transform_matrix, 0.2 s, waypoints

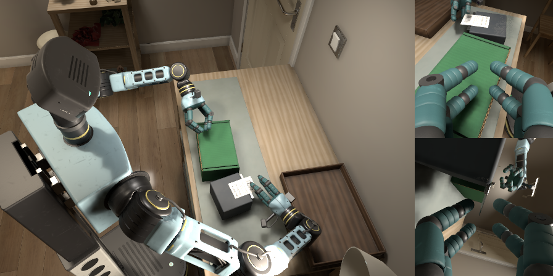R 469 -258 94, 5 99 -9, -29 10 95, 22, tips 19 -19 131, 19 19 131, -19 19 131, -19 -19 131. L 447 14 155, -19 -84 -52, -98 19 6, 14, tips 19 15 131, 19 -15 131, -19 -15 131, -19 15 131. Base. Camera -6 -526 1086, 38 43 -82, 77 -64 2
right matrix: -0.955 -0.293 0.053 0.469 0.025 0.097 0.995 -0.258 -0.297 0.951 -0.085 0.094; gripper: 0.022; thumb: 0.019 -0.019 0.131; index: 0.019 0.019 0.131; middle: -0.019 0.019 0.131; ring: -0.019 -0.019 0.131
left matrix: -0.049 -0.981 -0.188 0.447 -0.518 0.186 -0.835 0.014 0.854 0.056 -0.517 0.155; gripper: 0.014; thumb: 0.019 0.015 0.131; index: 0.019 -0.015 0.131; middle: -0.019 -0.015 0.131; ring: -0.019 0.015 0.131
base: 0.000 0.000 0.000

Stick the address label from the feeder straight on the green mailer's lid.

right matrix: -0.955 -0.293 0.054 0.468 0.026 0.100 0.995 -0.253 -0.297 0.951 -0.088 0.095; index: 0.019 0.020 0.131; middle: -0.019 0.020 0.131; ring: -0.019 -0.020 0.131
